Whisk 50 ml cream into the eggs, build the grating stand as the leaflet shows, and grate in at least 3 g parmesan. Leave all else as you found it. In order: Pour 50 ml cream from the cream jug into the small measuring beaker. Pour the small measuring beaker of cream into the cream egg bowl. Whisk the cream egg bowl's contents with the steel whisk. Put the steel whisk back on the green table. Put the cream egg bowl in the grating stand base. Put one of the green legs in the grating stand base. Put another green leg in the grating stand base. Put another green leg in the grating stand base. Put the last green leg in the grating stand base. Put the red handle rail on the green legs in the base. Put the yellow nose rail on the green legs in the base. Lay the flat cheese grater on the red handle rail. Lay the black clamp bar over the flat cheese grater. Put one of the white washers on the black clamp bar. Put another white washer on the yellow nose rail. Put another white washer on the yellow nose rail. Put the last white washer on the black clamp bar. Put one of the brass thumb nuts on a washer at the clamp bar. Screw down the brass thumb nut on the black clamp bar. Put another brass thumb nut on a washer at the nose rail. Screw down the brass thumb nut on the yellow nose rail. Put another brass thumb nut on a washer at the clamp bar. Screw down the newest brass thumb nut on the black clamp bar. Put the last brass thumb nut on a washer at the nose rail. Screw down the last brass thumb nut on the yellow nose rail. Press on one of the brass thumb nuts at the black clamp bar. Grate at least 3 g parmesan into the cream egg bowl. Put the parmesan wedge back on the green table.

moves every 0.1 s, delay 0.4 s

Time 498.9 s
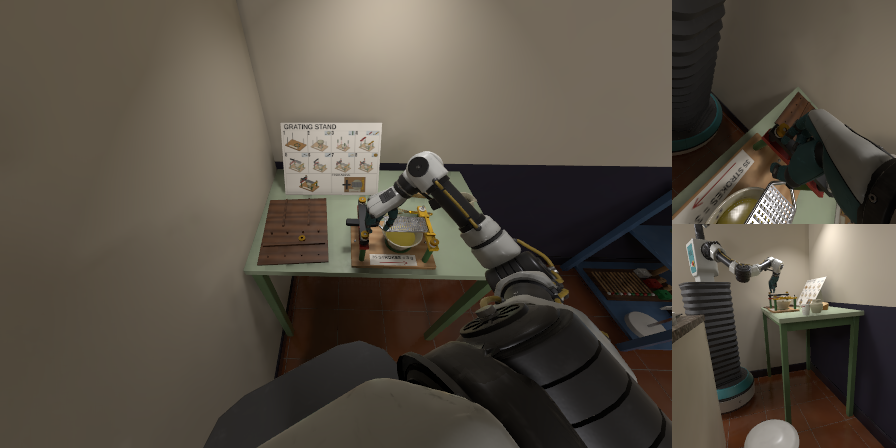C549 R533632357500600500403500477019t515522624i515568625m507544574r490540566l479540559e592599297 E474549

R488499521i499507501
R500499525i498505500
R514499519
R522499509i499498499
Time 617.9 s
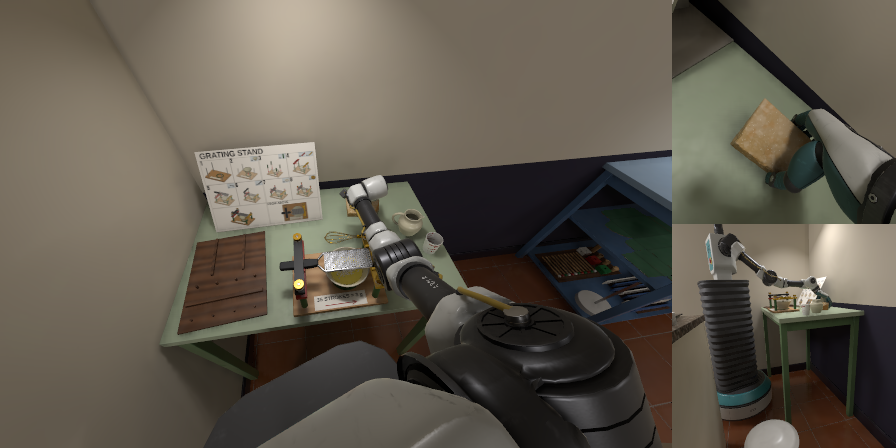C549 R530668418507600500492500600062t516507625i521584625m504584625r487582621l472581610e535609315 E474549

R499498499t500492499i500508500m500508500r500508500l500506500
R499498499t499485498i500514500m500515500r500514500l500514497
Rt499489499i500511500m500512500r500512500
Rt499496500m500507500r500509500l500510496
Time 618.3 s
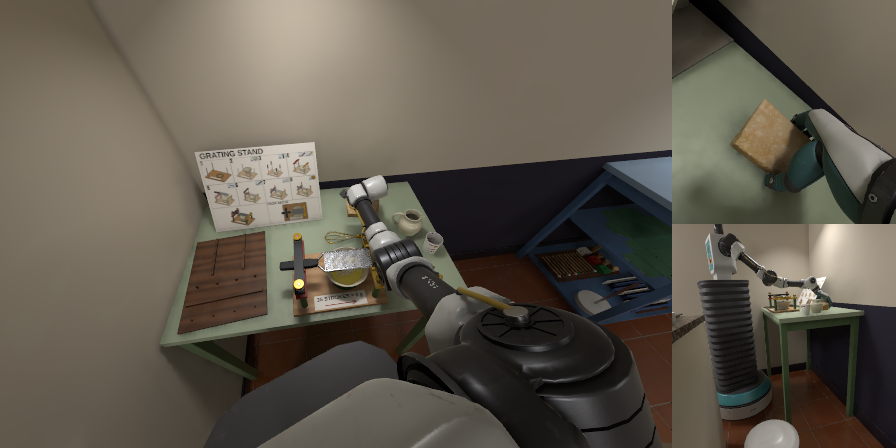C549 R530668418507600500492500600067t517504624i521586625m504586625r487584621l472583610e535609315 E474549

hold
Rt500502501l500504498
hold
hold
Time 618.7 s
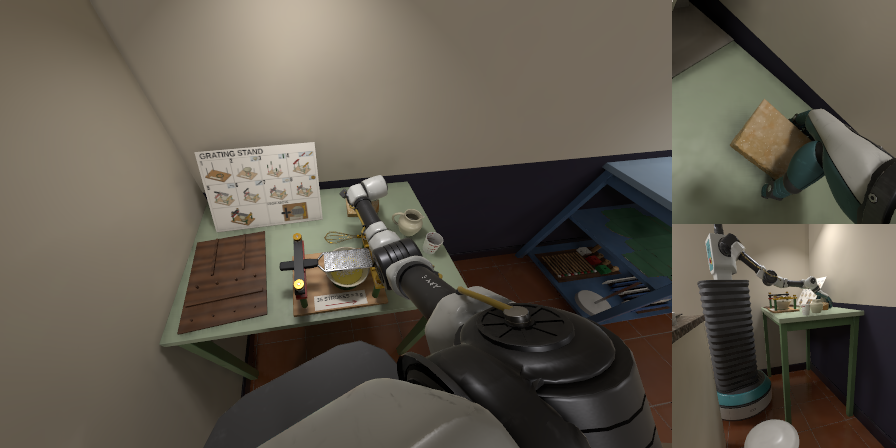C549 R530668418507600500492500600093t516491623i521599625m504599625r487598621l472595607e535609315 E474549

Rt500501500
hold
hold
R499478499500501499500
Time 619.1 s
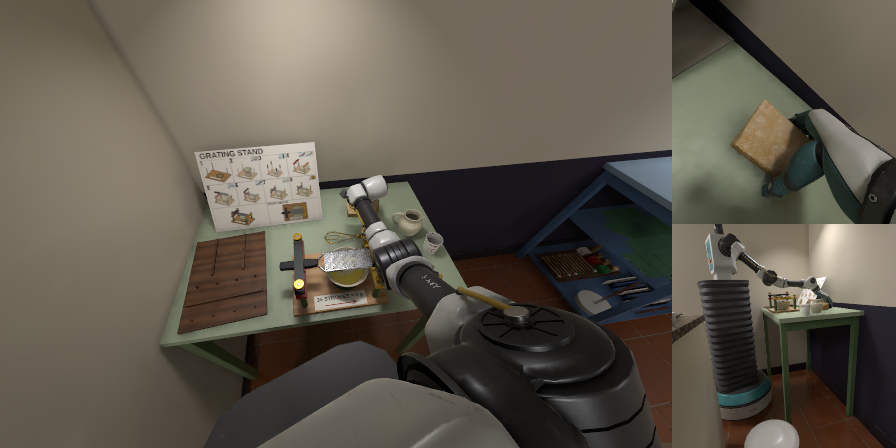C549 R530668418507600500492500600092t515493624i521600625m504600625r487600622l472598605e535609315 E474549

R498458499
R497443500
R497444498
R498443499
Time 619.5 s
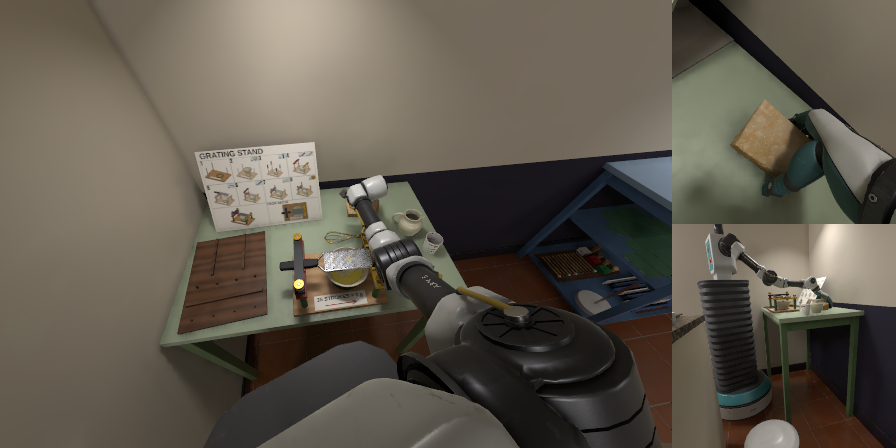C549 R530668418507600500492500600091t515494624i521600625m504600625r487600622l472598605e535609315 E474549

R500447499
R500463499
R500482498500500500500
hold
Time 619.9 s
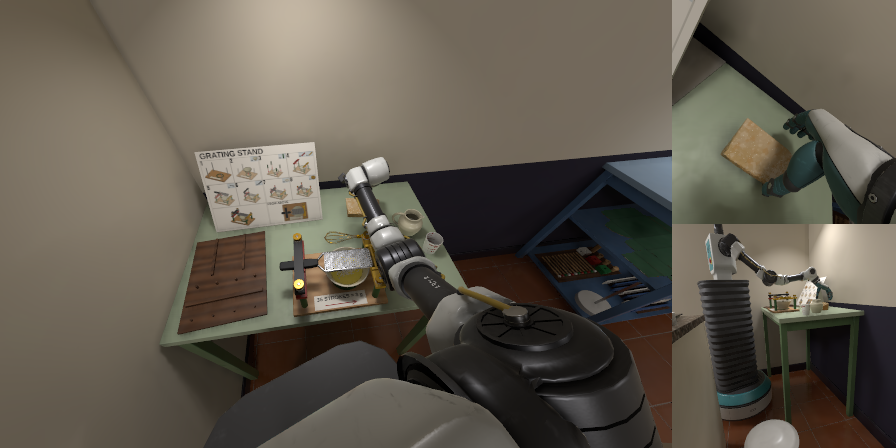C549 R529647419508600500493500600091t515494624i521600625m504600625r487600622l472598605e537609315 E474549

hold
hold
hold
hold
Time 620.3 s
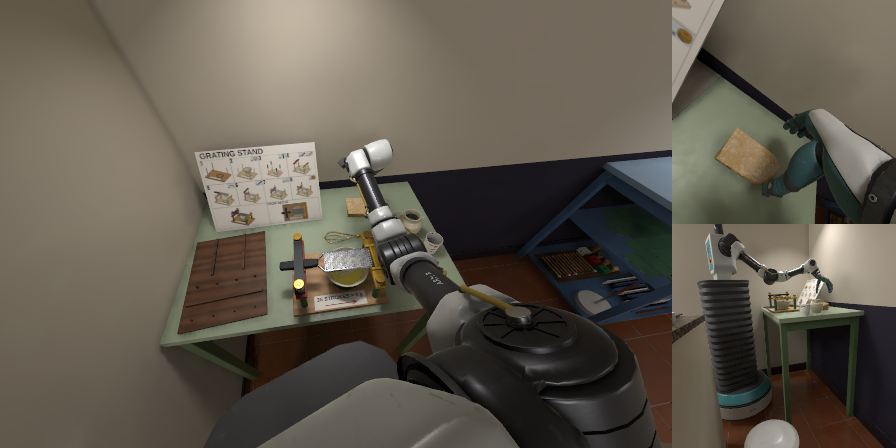C549 R530638418508600500493500600091t515494624i521600625m504600625r487600622l472598605e537607317 E474549

R499499499
hold
hold
hold
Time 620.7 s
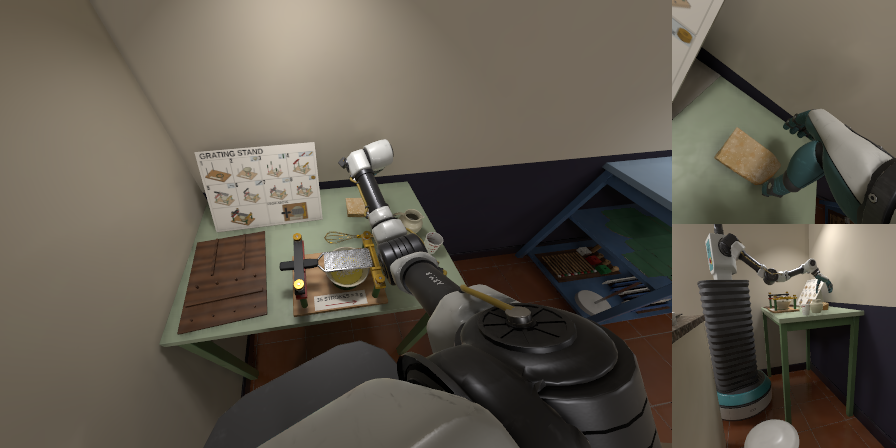C549 R530638418508600500493500600091t515494624i521600625m504600625r487600622l472598605e537607317 E474549

hold
hold
hold
hold
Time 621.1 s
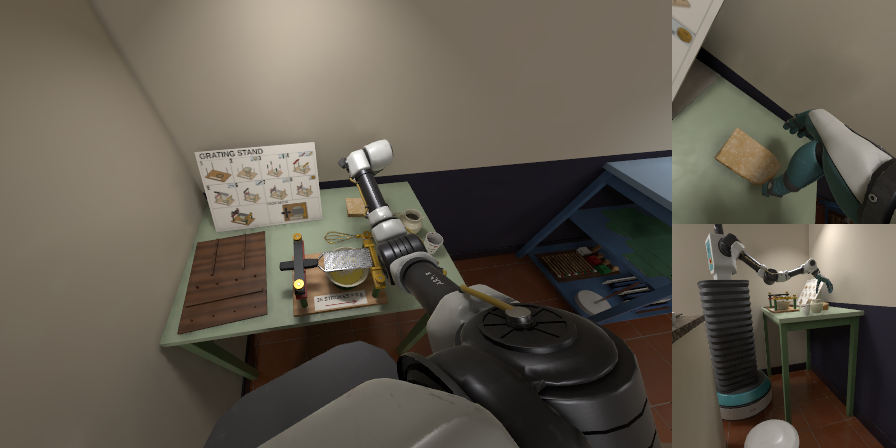C549 R529638419508600500493500600091t515494624i521600625m504600625r487600622l472598605e537607317 E474549

hold
hold
hold
hold
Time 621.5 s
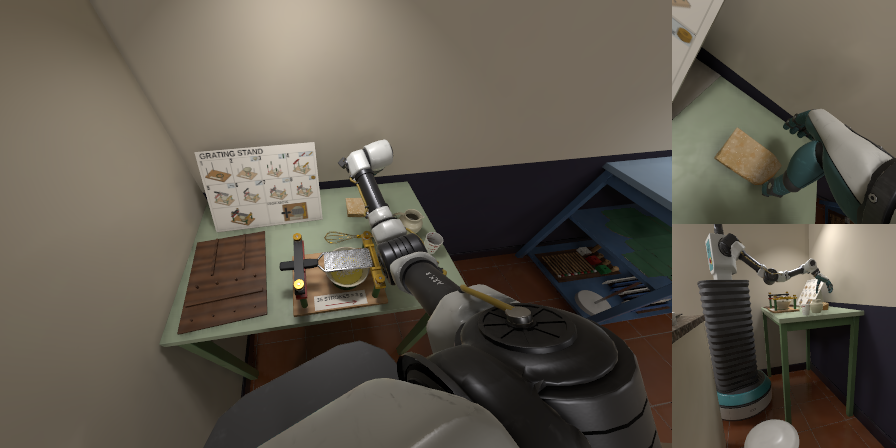C549 R529638419508600500493500600091t515494624i521600625m504600625r487600622l472598605e537607317 E474549

hold
hold
hold
hold
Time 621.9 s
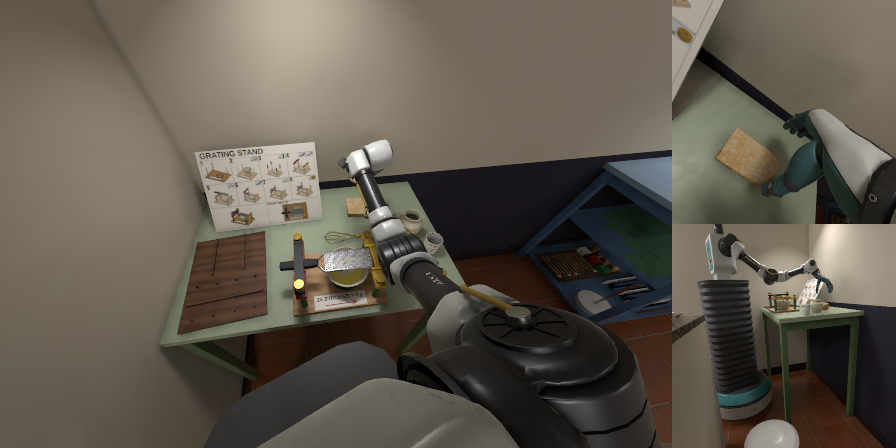C549 R529638419508600500493500600091t515494624i521600625m504600625r487600622l472598605e537607317 E474549

hold
hold
hold
hold
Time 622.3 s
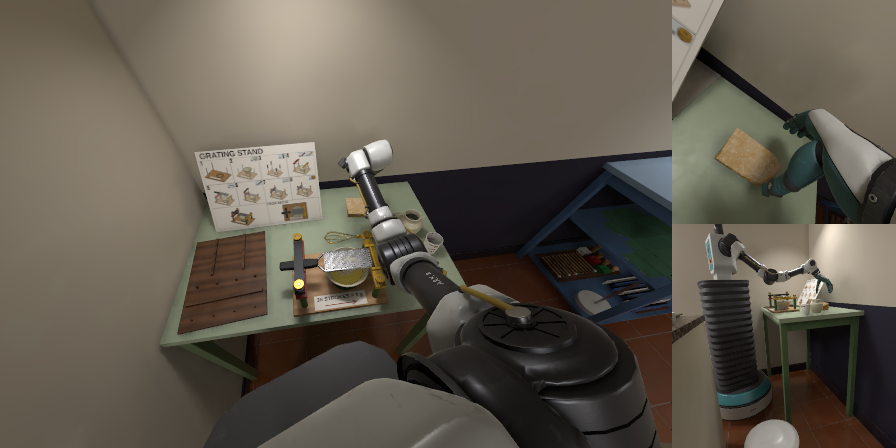C549 R529638419508600500493500600091t515494624i521600625m504600625r487600622l472598605e537607317 E474549

done
